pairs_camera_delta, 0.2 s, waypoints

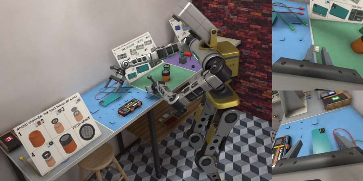R -183 -11 2019, -51 85 -13, -68 -30 66, 110. L 97 -12 2058, -31 10 94, 88 -35 33, 26. Base. Camera 1125, -13 -84 -53

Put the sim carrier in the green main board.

R: position x=+0 y=+0 z=+0 | L: position x=+1 y=+9 z=+8 rotation rx=+0.0 ry=+0.1 rz=+0.1 | base forward=+0 left=+0 turn_left=+0.0
